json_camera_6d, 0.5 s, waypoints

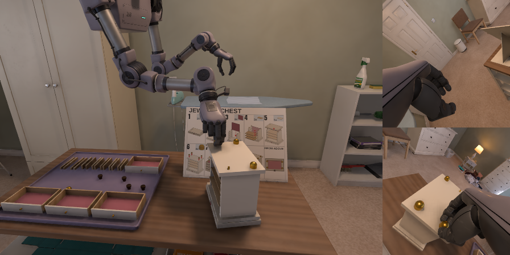R 89 45 742, 2 93 36, 21 35 -91, 11, tips 15 33 124, 21 59 125, 5 60 126, -12 42 56, -28 39 51. L 200 -309 1221, 14 92 37, -92 -2 40, 25, tips 15 -27 124, 22 -67 125, 5 -66 125, -13 -67 122, -32 -68 110. Base. Camera 1329, -2 -94 -35
{"right": {"position": [0.089, 0.045, 0.742], "rotation": [0.978, -0.095, 0.185, 0.206, 0.348, -0.914], "gripper": 0.011, "thumb": [0.015, 0.033, 0.124], "index": [0.021, 0.059, 0.125], "middle": [0.005, 0.060, 0.126], "ring": [-0.012, 0.042, 0.056], "little": [-0.028, 0.039, 0.051]}, "left": {"position": [0.200, -0.309, 1.221], "rotation": [-0.372, 0.397, -0.839, -0.917, -0.021, 0.398], "gripper": 0.025, "thumb": [0.015, -0.027, 0.124], "index": [0.022, -0.067, 0.125], "middle": [0.005, -0.066, 0.125], "ring": [-0.013, -0.067, 0.122], "little": [-0.032, -0.068, 0.110]}, "base": [0.000, 0.000, 0.000]}

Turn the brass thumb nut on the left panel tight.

{"right": {"position": [0.089, 0.045, 0.740], "rotation": [0.625, 0.258, -0.737, -0.780, 0.232, -0.581], "gripper": 0.000, "thumb": [0.017, 0.048, 0.119], "index": [0.021, 0.051, 0.123], "middle": [0.005, 0.049, 0.121], "ring": [-0.011, 0.041, 0.057], "little": [-0.027, 0.039, 0.051]}, "left": {"position": [0.200, -0.309, 1.221], "rotation": [-0.373, 0.395, -0.839, -0.917, -0.021, 0.398], "gripper": 0.025, "thumb": [0.015, -0.027, 0.124], "index": [0.022, -0.067, 0.126], "middle": [0.005, -0.066, 0.125], "ring": [-0.013, -0.067, 0.122], "little": [-0.032, -0.068, 0.110]}, "base": [0.000, 0.000, 0.000]}
